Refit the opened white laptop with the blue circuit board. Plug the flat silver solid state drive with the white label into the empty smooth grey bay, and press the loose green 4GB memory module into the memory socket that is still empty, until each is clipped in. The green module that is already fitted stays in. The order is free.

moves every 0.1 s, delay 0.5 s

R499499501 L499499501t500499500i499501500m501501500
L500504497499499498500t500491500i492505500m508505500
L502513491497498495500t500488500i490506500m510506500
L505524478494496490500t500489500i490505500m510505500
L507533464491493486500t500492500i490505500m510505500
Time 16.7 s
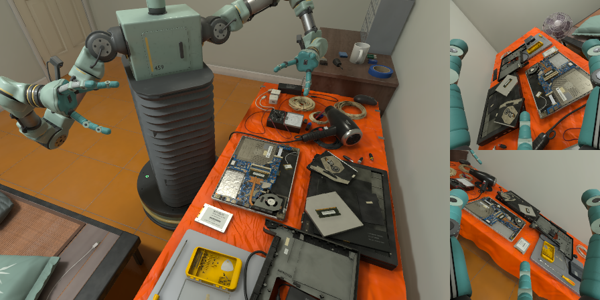C543 R421587397600507499499504400142t500418647i571541647m429541647e342641430 L567602468451507413413504549142t500582647i571459647m429459647e568548560

L508534450490491483500t500494500i490505500m510505500
L506531441490489482500t500495500i490506500m509506500
L505524436492488483500t500495500i491506500m509506500
L504519433493487484500t500493500i490506500m510506500
L503515432496486486500t500492500i492505500m509505500
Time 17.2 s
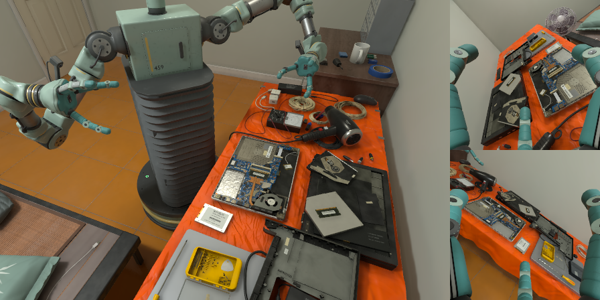C543 R421587397600507499499504400142t500418647i571541647m429541647e342641430 L569610459456506410412517545116t500567647i557467647m443467647e571556559

L502512430498485487500t500491500i496502500m504502500
L501510430502485489500t500492500i497502500m503502500
L500509429505485491500t500496500i499500500m501500500
L500508429509485493500t500491499i482511496m519511496
L499508429512486495500t500497500i499500500m501500500
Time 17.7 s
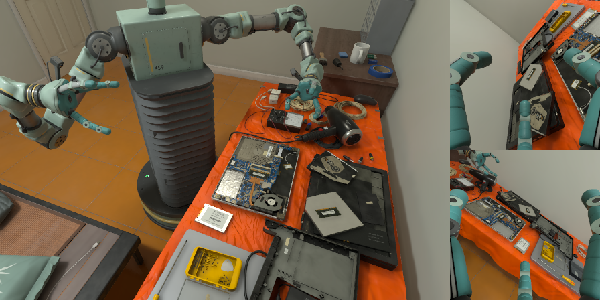C543 R421587397600507499499504400142t500418647i571541647m429541647e342641430 L572620435471504405413539529090t500558647i544475647m456475647e577586553

L499508429515487497500t500486498i486508497m513508497e504509427
L499509429517488498500t500501500i508495501m492495501e502500422
L498511430519490499500m493496501
L498514430520491500500
L498516433521492501500
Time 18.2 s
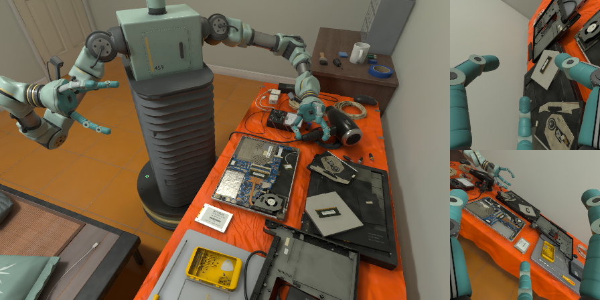C543 R421587397600507499499504400142t500418647i571541647m429541647e342641430 L573625406492514401414549514066t500547647i533481645m467481645e578606534

L498518437523492502500
L498519445523493502500
L499519454523494502500
L499518466519495502500
L500515478516496502500
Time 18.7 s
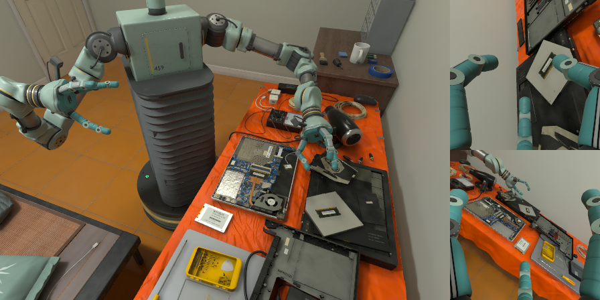C543 R421587397600507499499504400142t500418647i571541647m429541647e342642430 L573632376506539408412546514078t500547646i540476646m459476647e577604500

L499510488510498502500
L500504496506499501500
hold
hold
hold
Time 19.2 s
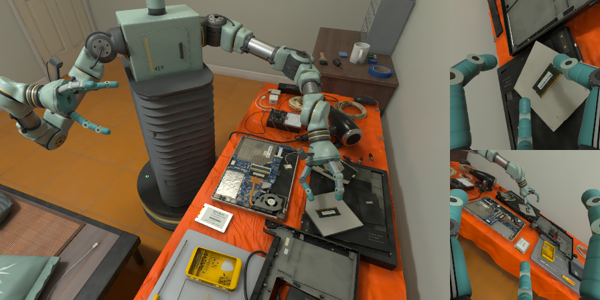C543 R420587397600507499499504400142t500418647i571541647m429541647e342642430 L573641358511565424410538520079t500548646i541476646m459476647e566597473

hold
hold
L499498501
L499497502
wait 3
L501499501499500500500
L506505501498499500500
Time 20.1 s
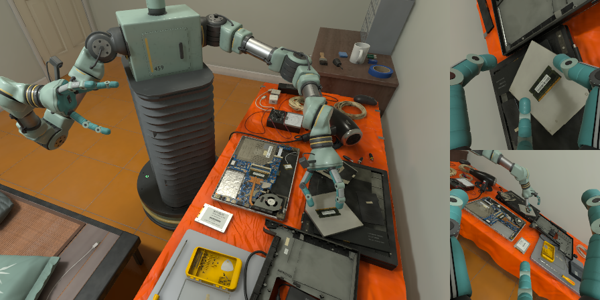C543 R420587397600507499499504400142t500418647i571541647m429541647e342642430 L573642356511569428409537521079t500548646i541476646m459476647e564596469

L512512501496499501500
L514517501495499501500
L512519500495499501500
L507516500496499500500
L503514501
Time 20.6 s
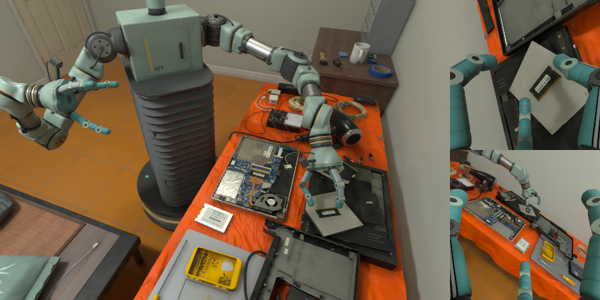C543 R420587397600507499499504400142t500418647i571541647m429541647e342642430 L573642356511568428409537521079t500548646i541476646m459476647e564596470

L500508501
L499506502
Le498499497
hold
hold
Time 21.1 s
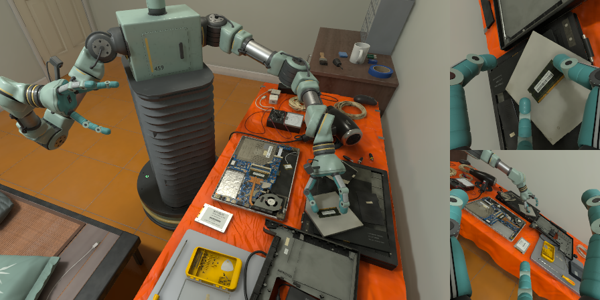C543 R420587397600507499499504400142t500418647i571541647m429541647e342642430 L577650356512564424409537517079t500548646i541476646m459476647e564602470

hold
hold
Lt500492500i493504500m507505499
Lt500498500i497502500m503502499
Lt500494499i493504499m507505499
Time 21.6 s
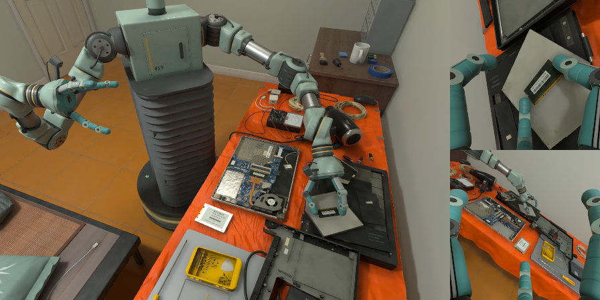C543 R420587397600507499499504400142t500418647i571541647m429541647e342642430 L577651356512564424409537517078t500547646i541476646m459476647e563602470

Lt500491499i489506498m511506498
L500498501t500491499i490506498
L500496501
L500492501
L499487501
L499483502
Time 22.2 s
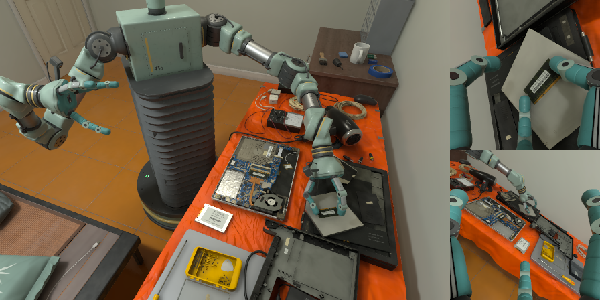C543 R420587397600507499499504400142t500418647i571541647m429541647e342642430 L577651356512564424409537517063t500541646i533481646m466479646e563602470

L499480502
L499482501
hold
L500494501
hold
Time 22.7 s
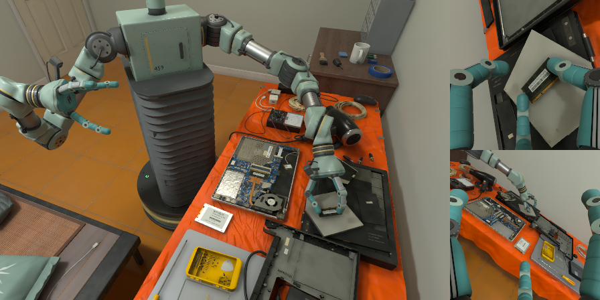C543 R420587397600507499499504400142t500418647i571541647m429541647e342642430 L577648356512564424409537517057t500540646i527484644m469478646e564601471

hold
hold
L493497509500502500500
L485496517500505501500
L474495530500508501500
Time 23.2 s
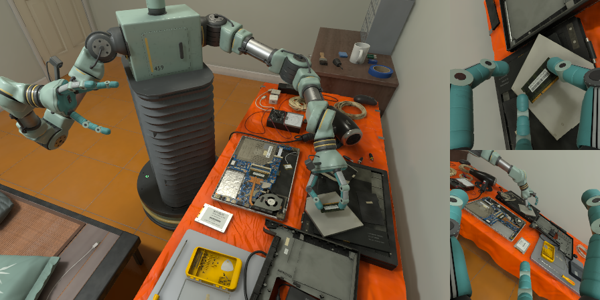C543 R420587397600507499499504400142t500418647i571541647m429541647e342642430 L577644356512564424409537517057t500540646i527484644m469478646e565598471

L466496539500510501500
L460498545500512501500
L457499546500513501500e518499538
L457501546500513501500
L457503546500513501500
L458504546500513502500
